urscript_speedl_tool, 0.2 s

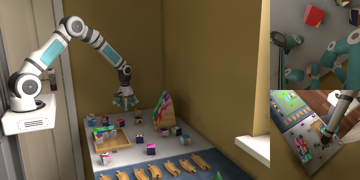R -89 530 1509, -4 99 10, -6 -10 99, 50, tips 0 -47 147, 26 -8 108, 16 21 147, -15 22 146, -25 -8 108. Base. Camera 631, -2 27 96, 100 6 0

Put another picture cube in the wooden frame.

speedl(in_tool([-0.131, 0.209, 0.044, 0.27, -0.06, 0.19]), a=5)
rq_move(175)
set_thumb([0.000, 0.000, 0.000])
set_index([0.000, 0.000, 0.000])
set_middle([0.000, 0.000, 0.000])
set_ring([0.000, 0.000, 0.000])
set_little([0.000, 0.000, 0.000])
set_base([0.000, 0.000, 0.00])
